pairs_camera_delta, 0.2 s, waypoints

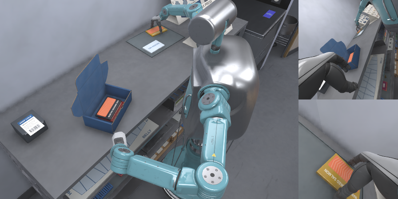R 55 -541 1892, 1 67 75, -63 -58 52, 96, tips 15 -11 123, 21 100 126, 4 105 125. L -117 198 1012, -10 48 87, 24 86 -45, 45, tips 15 -16 125, 21 -77 125, 5 -77 125. Base. Camera 1040, 2 -68 -73

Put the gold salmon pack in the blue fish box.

R: position x=+1 y=+6 z=+7 rotation rx=+0.0 ry=+0.0 rz=-0.1 thumb thumb_x=+0 thumb_y=+0 thumb_z=+0 index index_x=+0 index_y=+3 index_z=-1 middle middle_x=+0 middle_y=+0 middle_z=+0 | L: grip=-1 thumb thumb_x=-1 thumb_y=+0 thumb_z=+0 index index_x=+0 index_y=+0 index_z=+0 middle middle_x=+0 middle_y=+0 middle_z=+0 | base forward=+0 left=+0 turn_left=+0.0
